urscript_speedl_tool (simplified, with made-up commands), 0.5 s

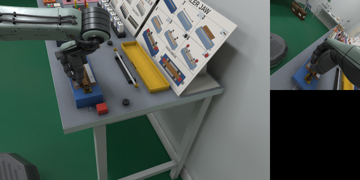R -167 485 581, 0 100 -1, -61 0 79, 25, tips 19 34 148, 31 78 150, 8 79 150, -14 50 73. Base. Camera 1361, 5 68 73, 100 -7 0

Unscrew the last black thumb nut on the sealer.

speedl(in_tool([0.003, 0.001, 0.000, -0.01, 0.00, 1.66]), a=5)
rq_move(197)
set_thumb([0.000, 0.000, 0.000])
set_index([-0.002, 0.001, 0.002])
set_middle([0.000, 0.000, 0.000])
set_ring([0.000, -0.003, 0.007])
set_base([0.000, 0.000, 0.000])
